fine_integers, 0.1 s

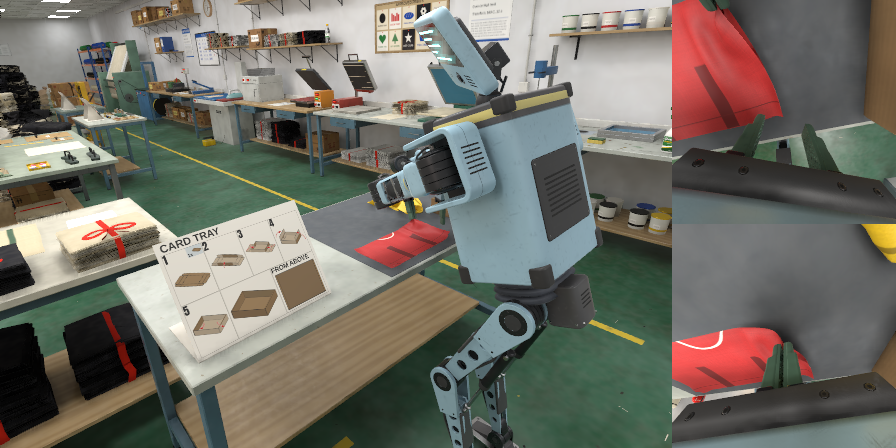R 442 -125 851, -37 6 -93, -2 -100 -5, 2. L 291 -163 867, 0 -2 -100, -42 -91 2, 52. Base. Camera -525 1045 1474, 72 -58 -40, -64 -76 -5
44175,-12547,85111,-30291,205,5802,216,29104,-16286,86730,30526,-6719,24,5247,0,0,0

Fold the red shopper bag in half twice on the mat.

44167,-12569,85089,-30292,207,5805,451,29097,-16260,87254,30541,-6722,1,5247,-1,-15,-2
